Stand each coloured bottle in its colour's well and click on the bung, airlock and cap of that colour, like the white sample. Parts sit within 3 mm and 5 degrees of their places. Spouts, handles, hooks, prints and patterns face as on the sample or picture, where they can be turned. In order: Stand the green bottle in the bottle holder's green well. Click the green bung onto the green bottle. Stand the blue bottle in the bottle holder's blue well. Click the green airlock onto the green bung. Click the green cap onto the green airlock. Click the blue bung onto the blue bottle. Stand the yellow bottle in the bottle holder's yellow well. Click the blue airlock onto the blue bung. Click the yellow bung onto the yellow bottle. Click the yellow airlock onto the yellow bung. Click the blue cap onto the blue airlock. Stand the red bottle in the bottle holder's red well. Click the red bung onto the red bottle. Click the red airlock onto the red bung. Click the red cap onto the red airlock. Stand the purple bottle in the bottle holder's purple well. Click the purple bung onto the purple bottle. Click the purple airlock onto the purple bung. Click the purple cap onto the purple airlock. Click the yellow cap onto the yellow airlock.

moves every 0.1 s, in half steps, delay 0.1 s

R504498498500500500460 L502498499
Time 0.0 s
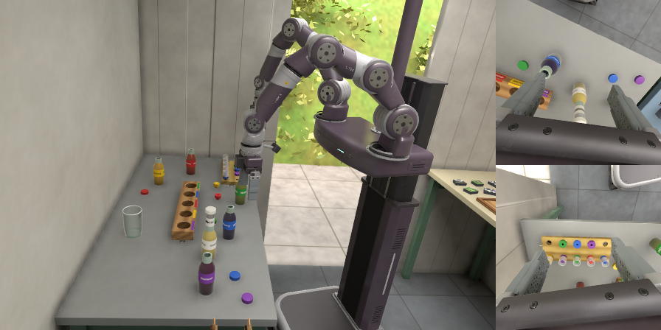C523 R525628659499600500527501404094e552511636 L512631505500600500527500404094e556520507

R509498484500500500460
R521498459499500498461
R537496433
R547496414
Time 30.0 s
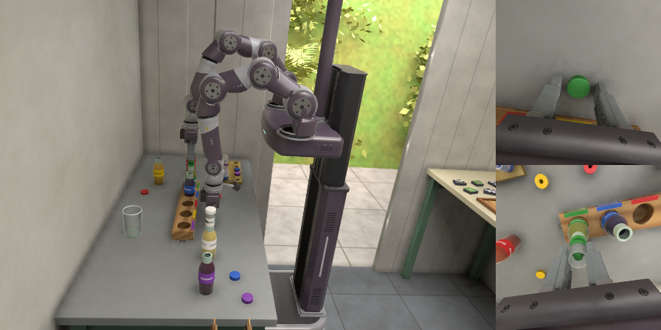C523 R453644598500600500506500400025e484526611 L482685543500600500507500400050e479558543

hold
L503498501
hold
R501498502502500499519 L501500502500500500460
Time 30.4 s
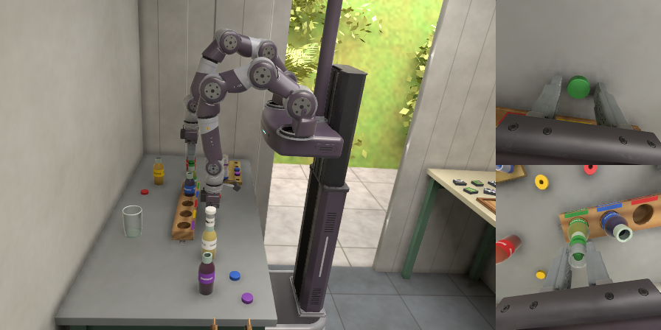C523 R454644598499600500506500400025e484526611 L482685543500600500506500400050e480558543

L503498501500500500460
R503496501 L503498501500500500490
L502498499500500500490
L500498500500500500490
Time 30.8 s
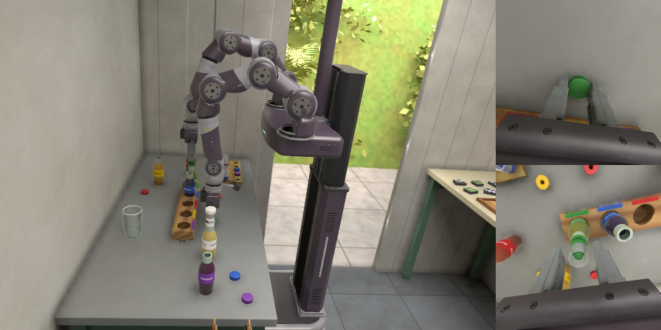C523 R454644599500600500506500400044e484526611 L482685543500600500506500400032e480558543

R503482501 L497480506
R504460503500498500500 L494454514
R512452514500494500500 L486434534
R525458530500490500500 L475422556
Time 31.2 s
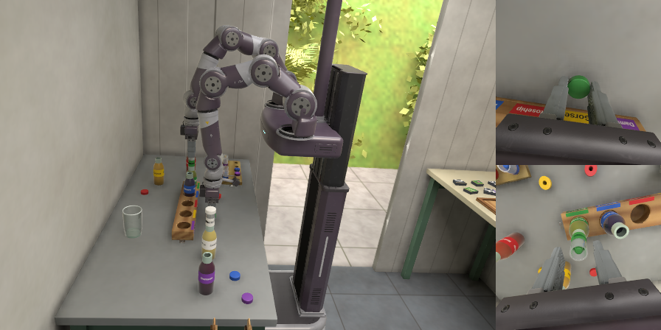C523 R455637600500600500508500400044e487520613 L480677546500600500507500400032e481549546

R541472551500482500500 L468418571
R555488566499476498500 L467418574
R561512572499472498500 L466420572500502500500
R561536572500472500500 L466420572
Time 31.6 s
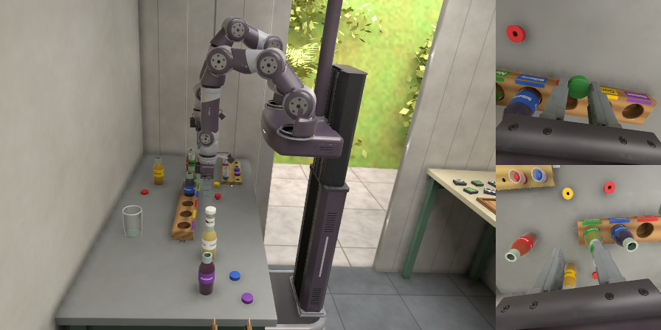C523 R465635612500600500524500403044e491514620 L473659562500600500506500400032e486533558

R560548570500474500500 L464420573500500500500
R559552568500474500500 L462420574
R561554567500474500500 L463422576
R561554567500474500500e467544549 L462424579e516476517
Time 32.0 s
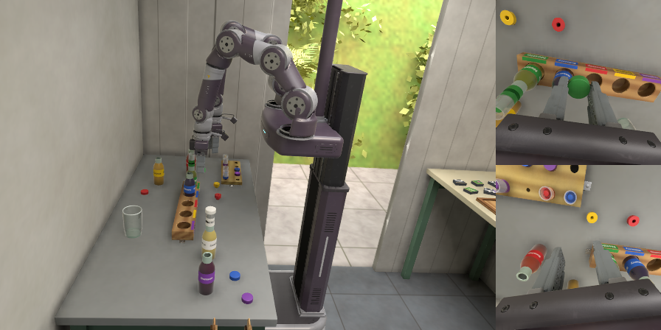C523 R477647628500600500543500410044e487521629 L465642578500600500506500400032e493522566

R560552566500476500500e468550560 L460436582
R558552567500476500500 L456454589
R558554567500474500500 L462474579
R556554568501474502500 L473486560
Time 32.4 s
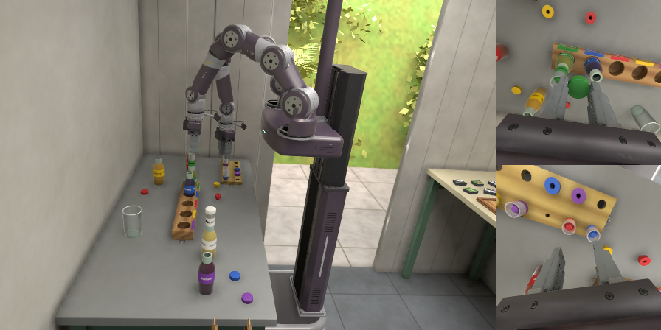C523 R489658643500600499559499419044e482532644 L456632595500600500506500400032e495521573

R557554565503474501500 L486492533
R555552561503476501500
R547542550501480502500 L502498499
R533528537501486502500
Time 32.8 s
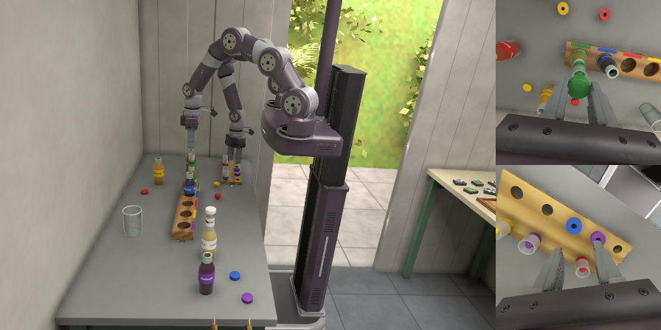C523 R501669656500600499572500431044e484545664 L454631600500600500506500400032e495523575

R517516520502492499500
hold
R502500499
hold
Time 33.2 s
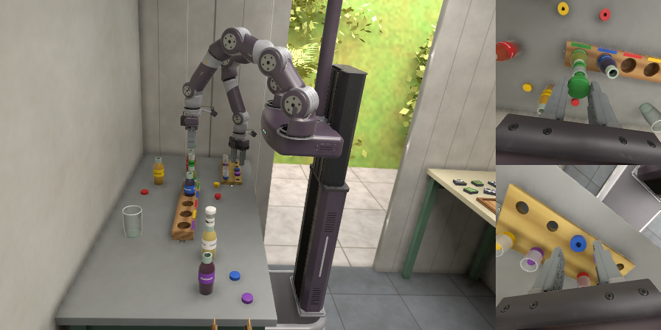C523 R503672659500600499575499434044e486548668 L454631600500600500506500400032e495523575

hold
hold
hold
L503498496
hold
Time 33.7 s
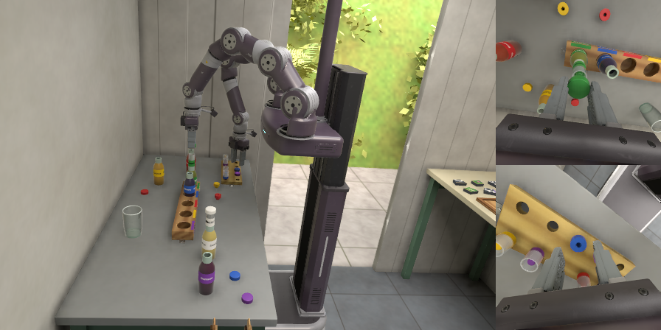C523 R503672659500600500575500434044e486548668 L454631600500600500506500400032e495523575

hold
hold
L503518496
L503536496
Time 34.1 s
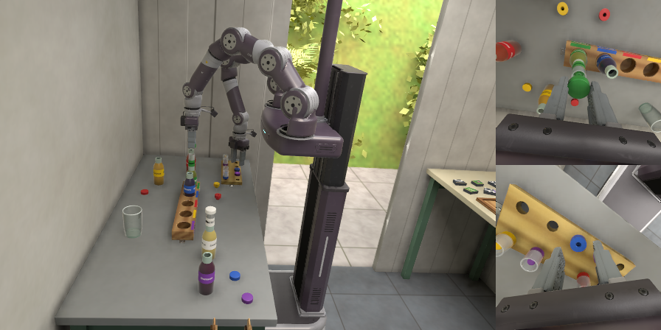C523 R503672659500600500575500434044e486548668 L454633600500600500506500400032e494524575

L503536496
L501526497
L502518499
L502514499
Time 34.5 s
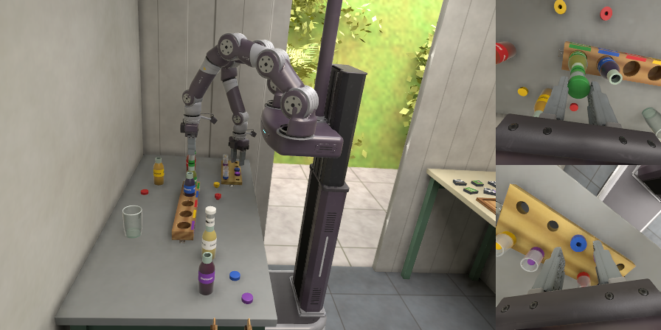C523 R503672659500600500575500434044e486548668 L454640599500600500506500400032e492528576

hold
hold
hold
L504508498
